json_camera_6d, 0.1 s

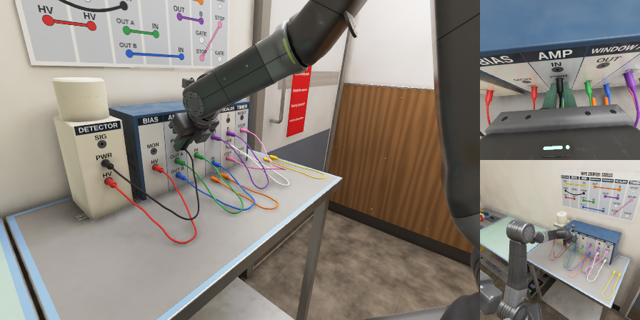R -161 -39 667, -52 51 68, 67 -25 70, 12. Base. Camera 345, 3 -93 -36
{"arm": {"position": [-0.161, -0.039, 0.667], "rotation": [-0.528, -0.823, 0.211, 0.668, -0.249, 0.701], "gripper": 0.012}, "base": [0.000, 0.000, 0.000]}

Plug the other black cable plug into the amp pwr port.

{"arm": {"position": [-0.159, -0.039, 0.667], "rotation": [-0.530, -0.820, 0.215, 0.670, -0.250, 0.700], "gripper": 0.026}, "base": [0.000, 0.000, 0.000]}
